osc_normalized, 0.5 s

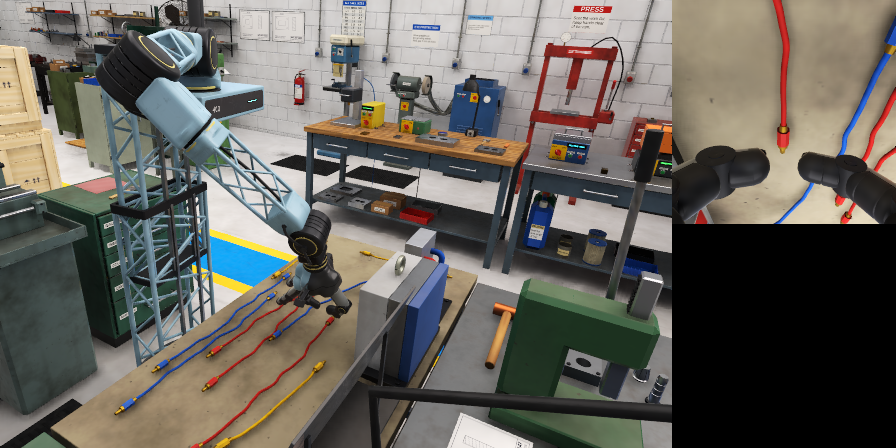R 594 -237 75, 2 36 -93, -99 16 4, 20, tips 0 -23 158, 30 117 164, 0 20 160, -30 123 158. Base. Camera 925 -1160 746, -29 87 -40, 94 34 5

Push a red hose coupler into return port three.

[0.010, 0.145, -0.345, -0.008, -0.004, 0.104, 0.74, 0.000, 0.000, 0.000, 0.000, 0.000, 0.000, 0.000, 0.000, 0.000, 0.000, 0.000, 0.000, 0.000, 0.000, 0.000]
